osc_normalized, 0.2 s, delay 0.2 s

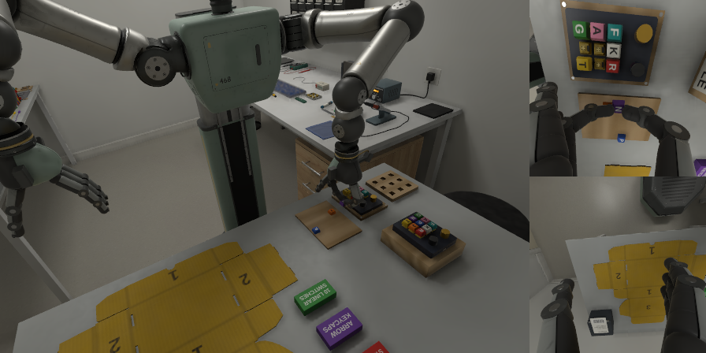R 420 -526 262, 0 0 -100, 0 100 0, 126, tips 0 -75 145, 23 74 147, 0 74 147, -23 74 147. L 498 108 47, 1 -1 -100, 100 2 1, 9, tips 0 15 130, 23 -89 140, 0 -12 131, -23 -89 140. Base. Camera 998 -339 603, -76 33 -56, 46 88 -10

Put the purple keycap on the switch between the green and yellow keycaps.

[0.000, 0.000, 0.000, 0.000, 0.000, 0.000, -1.00, 0.000, 0.000, 0.000, 0.000, 0.000, 0.000, 0.000, 0.000, 0.000, 0.000, 0.000, 0.000, -0.106, 0.156, -0.014, 0.000, 0.000, 0.000, 1.00, 0.000, 0.000, 0.000, 0.000, 0.023, 0.013, 0.000, 0.000, 0.000, 0.000, 0.003, -0.005, 0.000, 0.000, 0.000]
